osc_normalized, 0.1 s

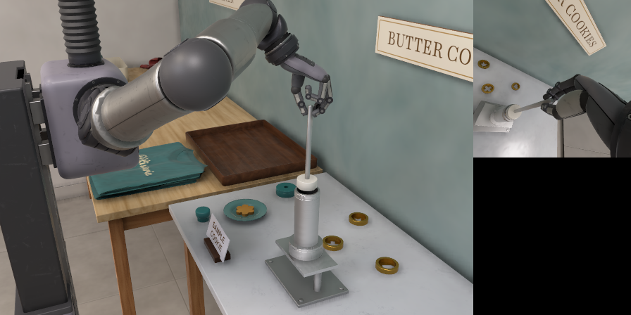R 431 -200 1190, 0 0 -100, 89 -45 0, 5, tips 13 30 104, 20 47 105, 5 48 104, -9 35 51. Base. Camera -6 -982 1488, 31 86 -40, 93 -36 -3

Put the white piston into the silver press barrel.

[0.001, -0.003, -0.011, 0.000, 0.000, 0.000, 1.00, 0.000, 0.000, 0.000, 0.000, 0.000, 0.000, 0.000, 0.000, 0.000, 0.000, 0.000, 0.000, 0.000, 0.000, 0.000]
